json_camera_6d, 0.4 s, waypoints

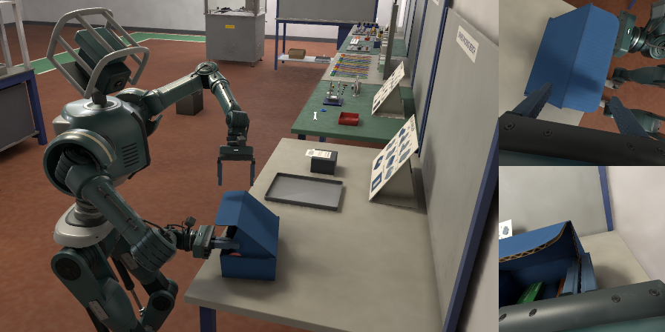R -42 237 1349, 99 6 -10, -11 44 -89, 2. L -45 55 1483, -2 100 -3, -100 -2 3, 94. Base. Camera 903, 1 -91 -42
{"right": {"position": [-0.042, 0.237, 1.349], "rotation": [0.015, -0.896, -0.443, -0.115, 0.439, -0.891], "gripper": 0.002}, "left": {"position": [-0.045, 0.055, 1.483], "rotation": [-0.030, -0.033, -0.999, -0.999, -0.020, 0.031], "gripper": 0.094}, "base": [0.000, 0.000, 0.000]}

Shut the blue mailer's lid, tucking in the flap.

{"right": {"position": [-0.042, 0.238, 1.349], "rotation": [0.027, -0.893, -0.449, -0.114, 0.443, -0.889], "gripper": 0.000}, "left": {"position": [-0.037, 0.082, 1.429], "rotation": [-0.090, 0.124, -0.988, -0.995, -0.046, 0.085], "gripper": 0.096}, "base": [0.000, 0.000, 0.000]}
